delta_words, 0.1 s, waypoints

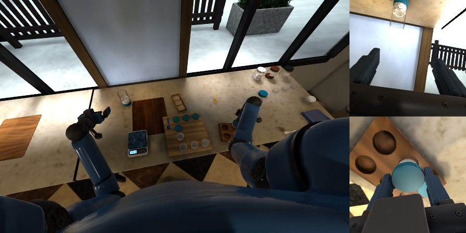R 453 796 460, 0 100 0, 57 0 82, 57. L -422 581 408, -15 53 83, -98 0 -18, 94. Base. Head -10 57. Camera 894, 0 84 54, 100 0 0

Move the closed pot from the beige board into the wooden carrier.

R right 5 down 11 near 3 tipaway 0 close 10 L right 0 B500500500 E500496
